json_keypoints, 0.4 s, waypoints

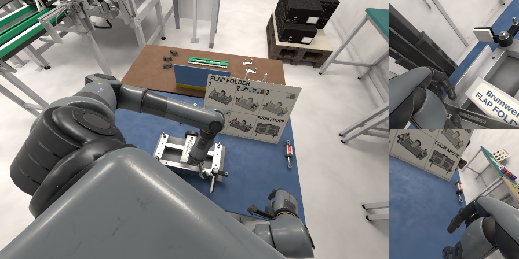R 322 -143 128, 0 -1 -100, 100 -8 0, 12, tips 17 27 124, 25 66 125, 6 44 74, -13 40 67. L 326 181 98, 6 -2 -100, 99 13 6, 13, tips 17 -26 108, 26 -67 109, 6 -44 75, -13 -40 66. Base. Head 36 58. Camera 106 41 745, 43 31 -85, 59 -81 0
{"right": {"points": [321.7, -142.1, 248.0, 306.1, -141.7, 127.9, 337.8, -144.2, 128.0], "thumb": [16.8, 26.7, 123.5], "index": [25.2, 66.2, 125.1], "middle": [5.6, 43.9, 74.5], "ring": [-13.1, 40.3, 66.6]}, "left": {"points": [319.4, 184.4, 217.9, 342.7, 183.6, 99.1, 310.3, 179.3, 97.3], "thumb": [17.5, -26.0, 107.6], "index": [25.8, -66.8, 108.7], "middle": [5.6, -43.6, 74.8], "ring": [-13.1, -40.1, 66.5]}, "base": [0.0, 0.0, 0.000], "head": [0.626, 1.012]}

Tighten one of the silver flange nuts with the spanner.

{"right": {"points": [321.4, -142.1, 248.1, 305.8, -141.7, 128.0, 337.5, -144.2, 128.1], "thumb": [16.9, 26.8, 123.5], "index": [25.3, 66.3, 124.5], "middle": [5.6, 43.8, 73.9], "ring": [-13.3, 39.9, 66.0]}, "left": {"points": [323.4, 184.8, 216.2, 340.7, 192.8, 96.6, 317.0, 170.1, 96.2], "thumb": [17.4, -25.6, 107.6], "index": [26.0, -67.4, 109.2], "middle": [5.6, -43.6, 75.0], "ring": [-13.3, -40.0, 66.1]}}
